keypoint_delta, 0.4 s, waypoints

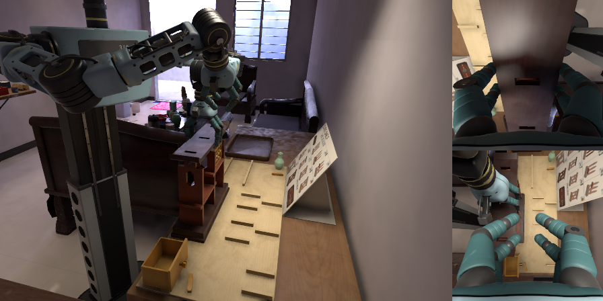R -4 170 753, 12 81 57, 97 1 -22, 22, tips 19 -19 131, 19 19 131, -19 19 131, -19 -19 131. L -64 326 876, 1 100 0, -97 1 25, 83, tips 19 50 132, 19 -50 132, -19 -50 132, -19 50 132. Base. Camera 628, 1 39 92, 100 -3 0

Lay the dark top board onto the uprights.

R499501499506498502497498503t500500500i500500500m500499500r500500501 L501511500513498499483500505t500472498i500545493m500545493r500457494 B500500500
